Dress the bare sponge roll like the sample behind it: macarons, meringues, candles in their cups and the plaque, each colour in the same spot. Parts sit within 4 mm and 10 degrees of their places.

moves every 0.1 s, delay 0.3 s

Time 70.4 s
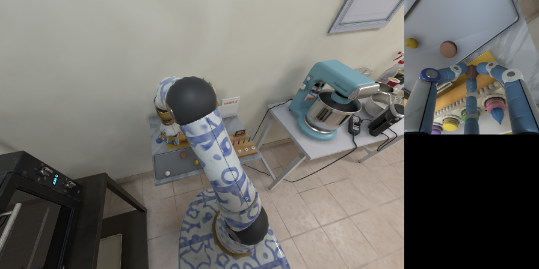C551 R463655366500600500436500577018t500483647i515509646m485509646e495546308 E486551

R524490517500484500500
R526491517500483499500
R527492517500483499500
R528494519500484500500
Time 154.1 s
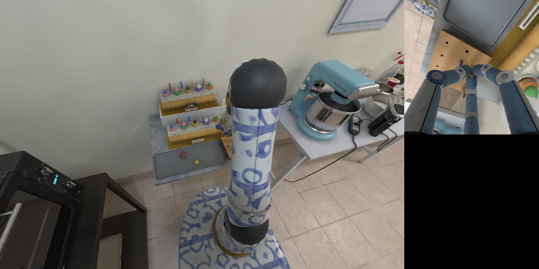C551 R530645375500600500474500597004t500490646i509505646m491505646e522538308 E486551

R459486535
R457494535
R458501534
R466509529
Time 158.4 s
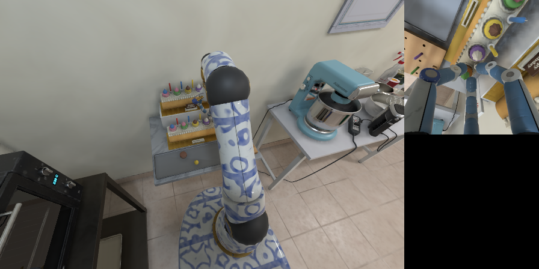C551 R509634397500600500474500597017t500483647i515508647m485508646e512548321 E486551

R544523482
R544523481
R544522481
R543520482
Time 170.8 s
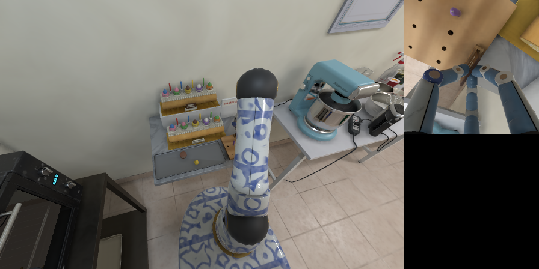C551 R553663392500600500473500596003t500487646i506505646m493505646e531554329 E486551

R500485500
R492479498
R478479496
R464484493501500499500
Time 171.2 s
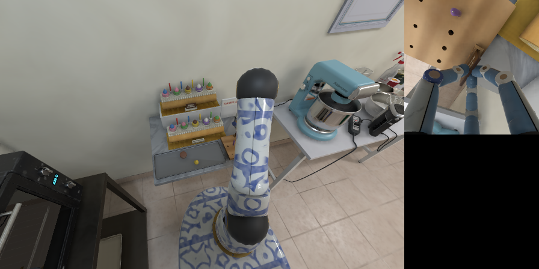C551 R553661392500600500473500596003t500487646i506504646m493504646e531553329 E486551

R454489491
R450494490501501499500
R448497490501501499500
R447500490502500499500
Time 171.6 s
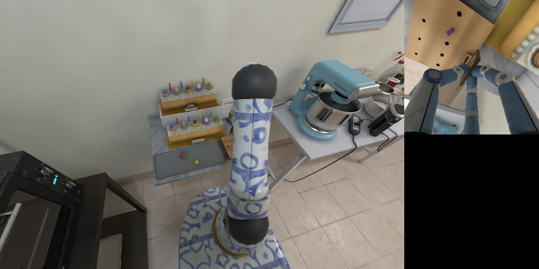C551 R542653390501600501474499596003t500487646i506504646m493504646e527548323 E486551

R448502490
R449504490502500500500
R448506490
R452508490501500499500
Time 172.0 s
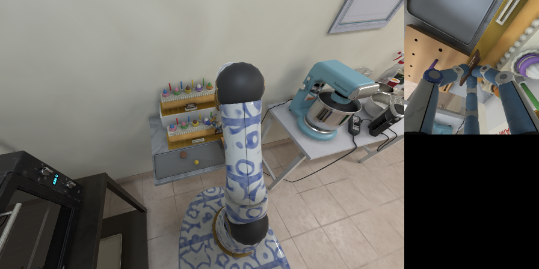C551 R520653385503600504474497597003t500487646i506504646m493504646e518544317 E486551

R460511492501500499500
R472513494
R487514497
R497511499
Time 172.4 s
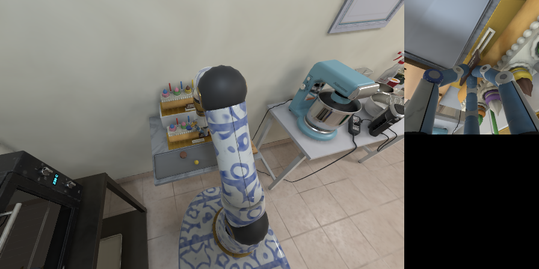C551 R498656381504600506474496596003t500487646i506504646m493504646e509544314 E486551

R500505500t499507497i496495498m505495497
hold
hold
hold
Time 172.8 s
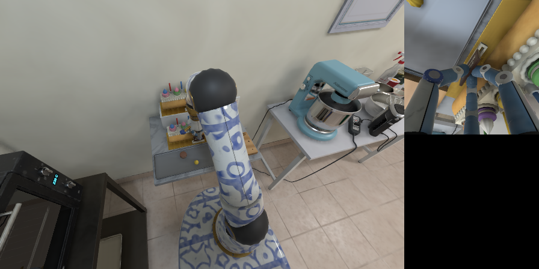C551 R493661380504600506474495597003t500487646i506504646m493504646e504547315 E486551

R498502504503500501500
R497505507505499501500
R498506505
R499505502e495503502
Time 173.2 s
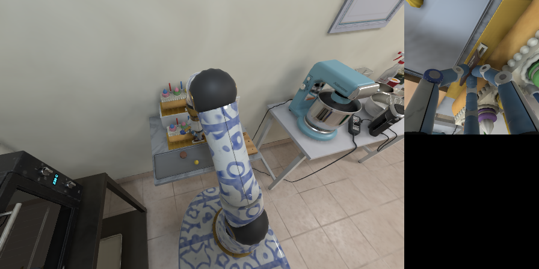C551 R493661380504600507474495596003t500487646i507504646m493504646e504547315 E486551

hold
hold
R501500500
hold
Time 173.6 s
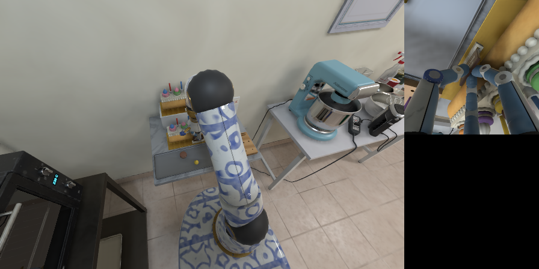C551 R492663382503599510473491596003t500487646i507504646m493504646e503548316 E486551

hold
R499502501
R499504501
R499503500
R499502499500500501500
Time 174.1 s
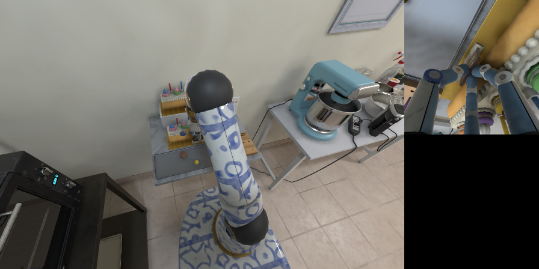C551 R492664382503599510473491596003t500487646i507504646m493504646e503548316 E486551

R501503500499500503500
R503504501499499506500
R502502501499499505500
R501500500
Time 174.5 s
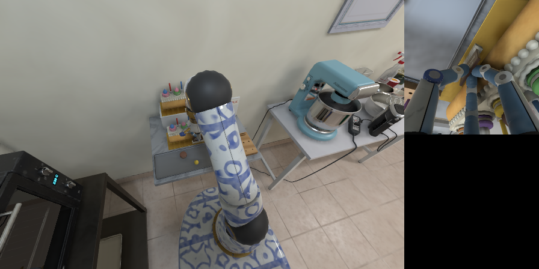C551 R491665382502599510474491596003t500487646i507504646m493504646e503548317 E486551

hold
hold
R501500499504500501500t499505498m504496498
R501500498507500502500t500502499i499498499m501499499
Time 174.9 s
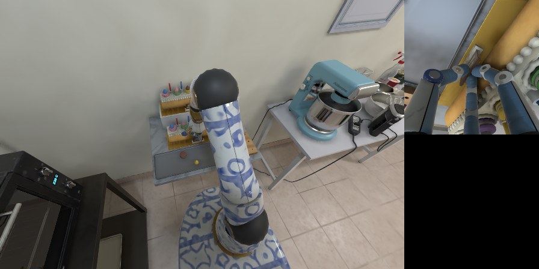C551 R492666382497600509473490596003t500487646i507504646m493504646e506548319 E486551

R500500498505500501500t500499500i501500500m499500500
Rt500499500i501501500m499501500
R500500500t500498500i502501500m498501500
Rt500498500i502501500
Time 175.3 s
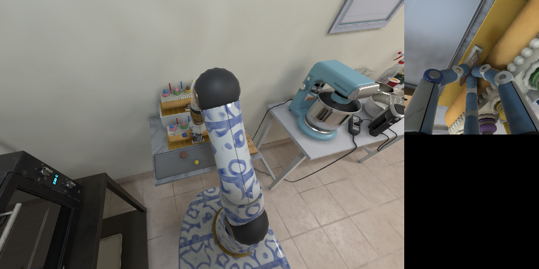C551 R492666382495599515474484595004t500487647i507505647m493505647e507547317 E486551

R500498500
R500490500t500494500i508504500m492504500
R501479499t500489500i513507500m488507500
R501465497t500484500i517509500m484509500
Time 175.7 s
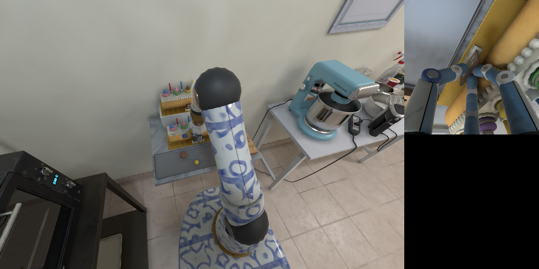C551 R492666382495599516474484595008t500484647i508506647m491506647e507547317 E486551

R502457494500499500500t500482500i518510500m483510500
R504457489499494499500t500481500i518510500m482510500
R505462485498489499500t500482500i517510500m482510500
R506469484498485498500t500482500i517510500m483510500
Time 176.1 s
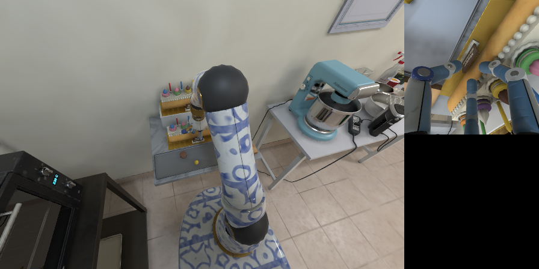C551 R492655381495599516473483595035t500472647i521513646m479512647e508543311 E486551

R506473484498484498500t500482500i517509500m483510500
R505476485498483498500t500481500i517510500m483510500
R505477485497483498500t500481500i517510500m483510500
R505478485497483497500t500484500i517510500m483509500
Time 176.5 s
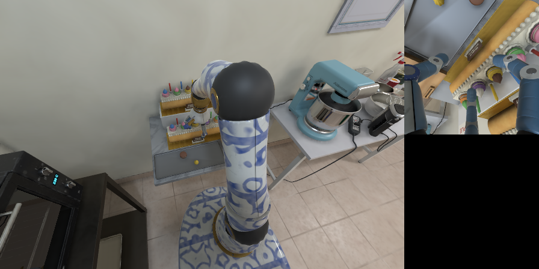C551 R495640375494599513457486589081t500449647i541524647m459524647e515536300 E486551

R505479485498484498500t500486500i517509499m483509499
R505479485498484498500i512507499m488507499
R505480485497483498500t500494500
R505479485497483498500t500495499
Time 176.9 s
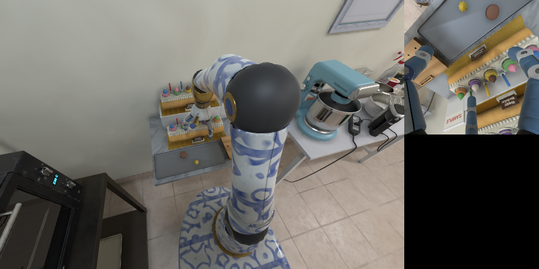C551 R497630368495599509435490576127t500427647i561536647m439535647e519533293 E486551

R505479485497484498500t500497499
R505478484498484497500t500499499
R505478484498483497500
R506476483497484498500
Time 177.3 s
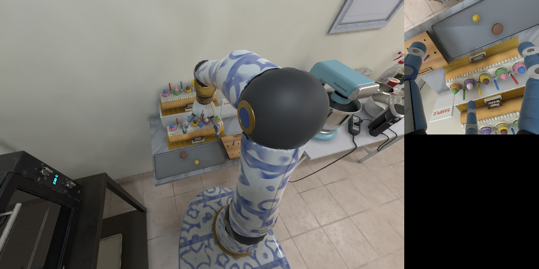C551 R499621361496600505418494557142t500418647i571541646m429541646e523531286 E486551

R506475483497485498500
R504480487498488499500
R503486491499492499500
R502493496
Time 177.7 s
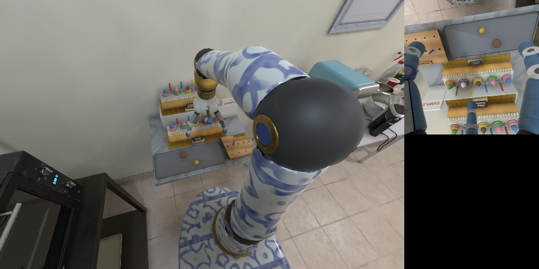C551 R502611354499600501407498536142t500418646i571541646m429541646e526530278 E486551

hold
hold
hold
hold
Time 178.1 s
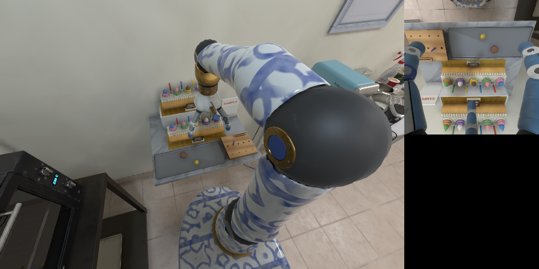C551 R503606350500600501404500526142t500418646i571541646m429541646e528529274 E486551

hold
hold
hold
hold
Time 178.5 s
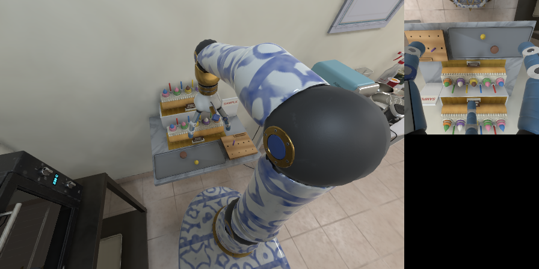C551 R503606350500600500404500527142t500418646i571541646m429541646e528529274 E486551

hold
hold
hold
hold
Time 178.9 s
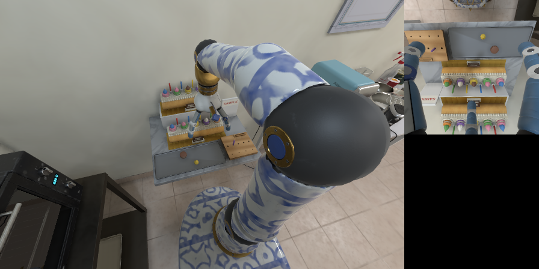C551 R503606350500600500404500527142t500418646i571541646m429541646e528529274 E486551

done
